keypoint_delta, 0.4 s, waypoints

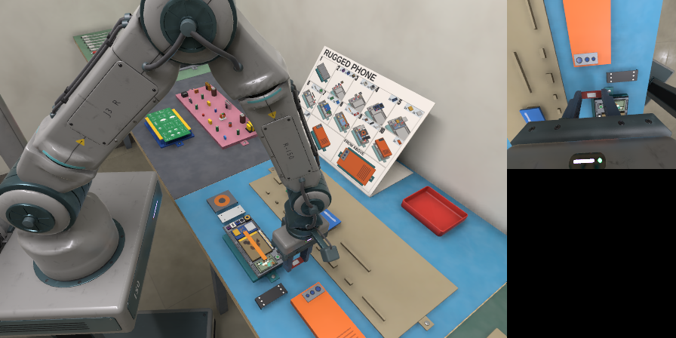R 94 657 417, -1 100 1, -85 0 -53, 37. Base. Camera 1523, 0 68 74, 100 0 0

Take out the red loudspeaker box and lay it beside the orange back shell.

R522546498471501481533501519 B500500500
